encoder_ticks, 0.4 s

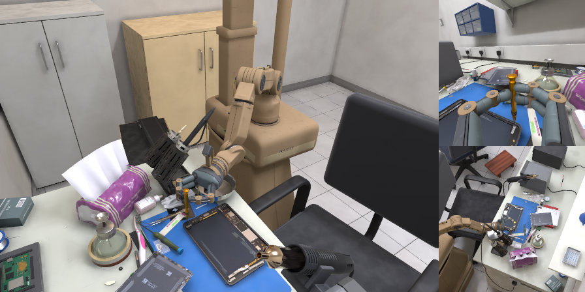R joints 51 62 84 27 -67 103, 403 -473 844, 52 -85 2, -85 -52 0, 2, tips 0 -7 107, 10 9 110, -10 9 110. Torso joints 274. Camera 892 -659 1337, -73 40 -55, 49 87 0
2630,2749,3007,2358,1284,3223,2,0,-7,107,10,9,110,-10,9,110,274

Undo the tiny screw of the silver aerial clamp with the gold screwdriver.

2689,2739,3012,2171,1295,3323,0,0,8,89,10,-3,103,-10,-3,105,274
